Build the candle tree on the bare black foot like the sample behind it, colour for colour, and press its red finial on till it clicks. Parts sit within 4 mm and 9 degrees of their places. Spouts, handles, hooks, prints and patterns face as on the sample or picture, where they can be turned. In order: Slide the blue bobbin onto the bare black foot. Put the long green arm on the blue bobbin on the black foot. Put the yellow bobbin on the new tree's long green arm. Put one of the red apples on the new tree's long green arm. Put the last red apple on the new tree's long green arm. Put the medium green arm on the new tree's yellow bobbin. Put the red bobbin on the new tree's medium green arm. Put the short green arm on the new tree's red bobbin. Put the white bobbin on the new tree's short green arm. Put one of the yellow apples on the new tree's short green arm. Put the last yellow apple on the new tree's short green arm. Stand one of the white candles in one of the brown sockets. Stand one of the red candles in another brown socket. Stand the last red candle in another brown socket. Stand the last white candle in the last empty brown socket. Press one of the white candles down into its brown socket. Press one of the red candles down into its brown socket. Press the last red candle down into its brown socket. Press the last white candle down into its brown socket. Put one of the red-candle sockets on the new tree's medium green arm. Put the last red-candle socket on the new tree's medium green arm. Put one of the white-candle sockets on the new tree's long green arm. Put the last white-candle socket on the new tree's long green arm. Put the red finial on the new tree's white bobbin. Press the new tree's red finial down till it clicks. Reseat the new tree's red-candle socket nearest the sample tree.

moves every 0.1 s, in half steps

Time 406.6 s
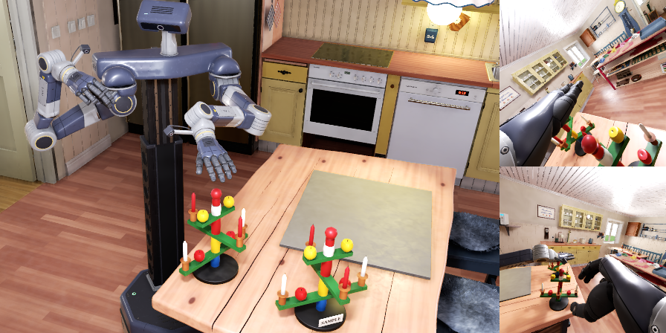C526 R398640635567574495541458419046t515516625i523577626m506578626r490540566l479539559e326686671 L483678580517590460471544585030t556396574i527357597m505347602r482355597l460377585e514668683

Lt522539524i499514514m501514512r501531520l501513511
Lt508567540i498527521m501530519r505581515l507548519
Lt471587543i498527519m502535518r507596474l516577495
Lt442580526m501531510r506568451l516566465
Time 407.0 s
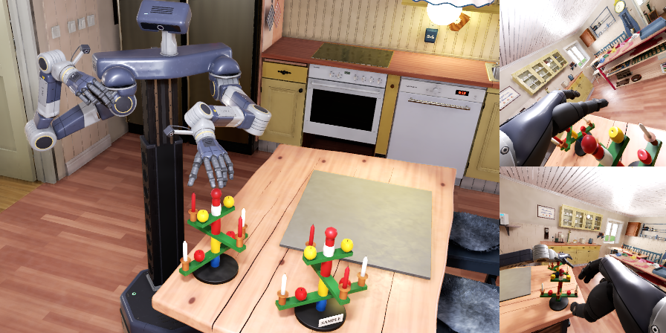C526 R398640635567574495541458419046t515516625i523577626m506578626r490540566l479539559e326686671 L483678580517590460471544585066t568460615i525382619m506376622r487437611l460431603e514668683

Li499512506r503523458l519530458
Lt472525498r501503484l506504476
Lt489508497r500501496l500500493
L502498503501500502500t495494500i500510501m500507500r500500496l500500497
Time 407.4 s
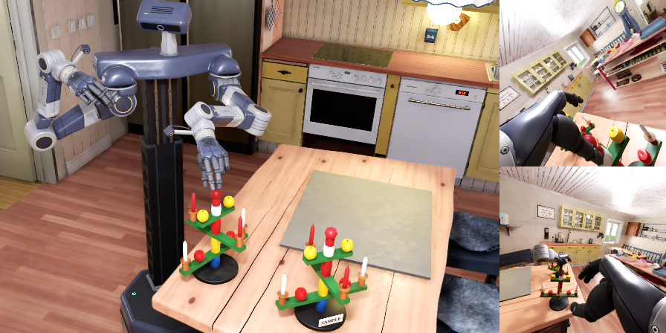C526 R398640635567574495541458419046t515516625i523577626m506578626r490540566l479539559e326686671 L483678580517590460471544585096t517512623i524394624m506393625r490461570l478461561e514668683

L505498504507500503500t498487501i500515501m500513500
L509494504513500506500t499486501i500514500m500513500
L511492507519500512500i500512500m500513500
L512492509525498515500t500495500i500513500m500513500
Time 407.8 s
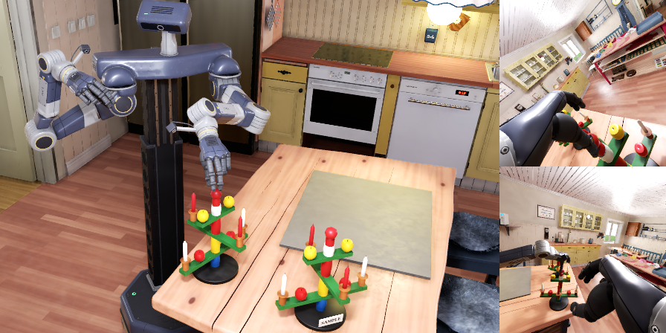C526 R398640635567574495541458419046t515516625i523577626m506578626r490540566l479539559e326686671 L484677581512594468469534589073t515497626i524411625m506408625r490460566l479461559e513665682

L512492509527498517500t500499498i500511500m500512500
L511494510527500517500t500498498i500505500m500510500
L509494511525500515500t500490499i500503500m500505500
L509494511522498513500t500499500i500501500m500500501
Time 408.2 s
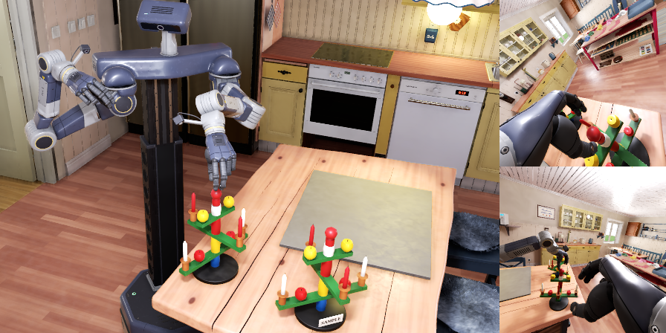C526 R398640635567574495541458419046t515516625i523577626m506578626r490540566l479539559e326686671 L486676583500599489466511593056t515492624i524421625m506421625r490460566l479461559e507659680

L506494510516498511500t500494500i500505500m500503500r500499499
L503496510511498507500t500495500i500501500m500501500r500499500
hold
L502498503500500500500t500497500i500499500m500501500
